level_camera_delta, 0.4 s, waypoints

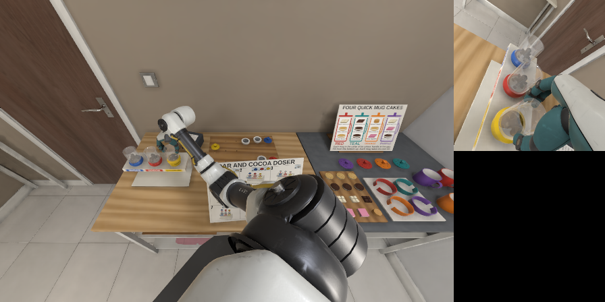R -270 527 497, 0 100 0, -97 0 24, 50, tips 15 15 124, 24 80 125, 6 81 125, -10 43 56, -22 42 51. Base. Head -49 47. Camera 757, 0 73 68, 100 0 0

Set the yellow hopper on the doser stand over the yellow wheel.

R500511500500500500485t500518497i499492499m500490498r500500500l501499501 B500500500
